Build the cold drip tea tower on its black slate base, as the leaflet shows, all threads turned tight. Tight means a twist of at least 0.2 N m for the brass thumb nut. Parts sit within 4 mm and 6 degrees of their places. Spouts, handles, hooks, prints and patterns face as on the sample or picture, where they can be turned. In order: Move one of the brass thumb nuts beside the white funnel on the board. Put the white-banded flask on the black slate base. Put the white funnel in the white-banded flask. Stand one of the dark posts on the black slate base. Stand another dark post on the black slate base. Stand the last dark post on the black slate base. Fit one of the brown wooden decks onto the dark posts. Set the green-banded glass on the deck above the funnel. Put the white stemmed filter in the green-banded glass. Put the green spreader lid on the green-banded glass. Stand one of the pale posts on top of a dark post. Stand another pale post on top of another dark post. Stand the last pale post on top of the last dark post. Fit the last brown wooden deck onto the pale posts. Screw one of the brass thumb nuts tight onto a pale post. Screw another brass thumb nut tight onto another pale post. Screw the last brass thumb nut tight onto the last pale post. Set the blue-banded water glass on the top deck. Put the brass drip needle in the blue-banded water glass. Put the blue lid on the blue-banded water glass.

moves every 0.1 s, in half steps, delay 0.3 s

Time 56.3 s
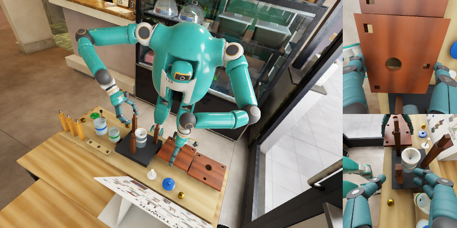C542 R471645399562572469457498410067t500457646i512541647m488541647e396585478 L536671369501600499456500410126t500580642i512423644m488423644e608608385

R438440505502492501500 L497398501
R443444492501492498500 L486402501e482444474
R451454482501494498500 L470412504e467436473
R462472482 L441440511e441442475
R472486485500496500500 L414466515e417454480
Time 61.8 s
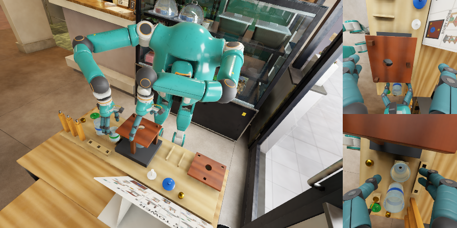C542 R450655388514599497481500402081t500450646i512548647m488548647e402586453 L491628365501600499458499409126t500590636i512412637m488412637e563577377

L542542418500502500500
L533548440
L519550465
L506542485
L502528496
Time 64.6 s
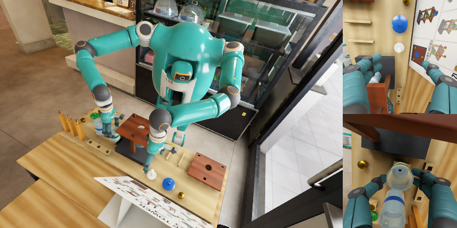C542 R450665388514599497481499402050t500465646i512532647m488532647e404591453 L505646339501600500457500410085t500557646i512455647m488454647e569584377

Rt500513496i500489497m500490497 Lt500490500i500505500m500505500
Rt500514497i500489498m500489498 Lt500490500i500505500m500505500
Rt500514497i500489498m500489498 Lt500489500
Lt500488500
Lt500497499i500504499m500505499
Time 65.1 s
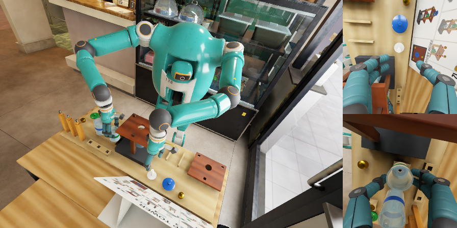C542 R450665388514599497481499402047t500466646i512531647m488531647e404591453 L505646339501600500457500410058t500545646i512469647m488469647e569584377

R500498500 Lt500497500i500501500m500501500
R500490500 Lt500497500
R500478500 Li500499500m500499500
R500458500
R500438500
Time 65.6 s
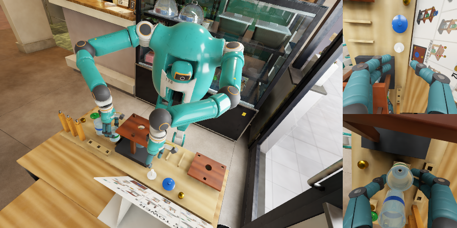C542 R450665388514599497481499402046t500467645i512530646m488530647e404591453 L505646339501600500456500410041t500532645i512474646m488474647e569584377

R500418500
R503406499e492450498
R504402497e494448494
R508402498e498454492
R518406496e503462486
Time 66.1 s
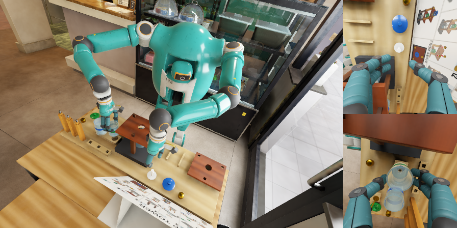C542 R450651388514599496481499402046t500467645i512530646m488530647e402585453 L505646339501600500456500410038t500528646i512473646m488473647e569584377

R531408494e509464475
R550422491
R571442486
R585468482
R591492484
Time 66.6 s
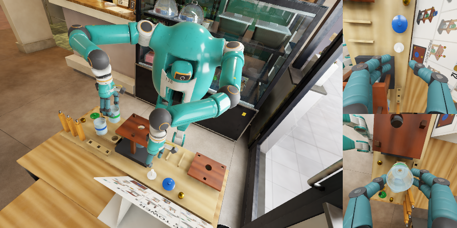C542 R454624387514599496481499402046t500467645i512530646m488530647e402572450 L505646339501600499456500410038t500528646i512473646m488473647e569583377

R588506484
R578510486
R558514490
R538514493
R518516496
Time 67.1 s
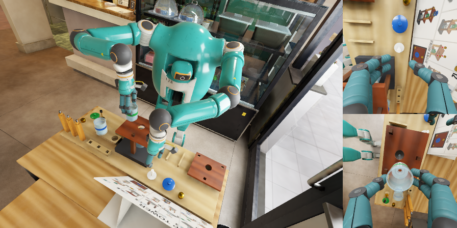C542 R477617383514599497481500402046t500467645i512530647m488530647e412573433 L505646339501600500457500410038t500528646i512473646m488473647e569584377

R505516498
R500510500
hold
R500500500
hold
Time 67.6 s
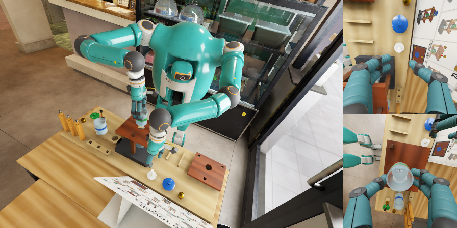C542 R486621381514599497481500402046t500467645i512530647m488530647e418576427 L505646339501600500456500410038t500528646i512473646m488473647e569584377

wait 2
R501506498
R501514498
R501516498
R500514500499498502500
R500516500
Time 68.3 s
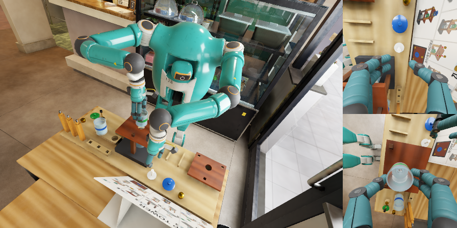C542 R486622381514599497481500402046t500467645i512530647m488530647e418576427 L505646339501600500457500410038t500528646i512473646m488473647e569584377

R500520500500500500500
R500516500
R500510500
hold
hold
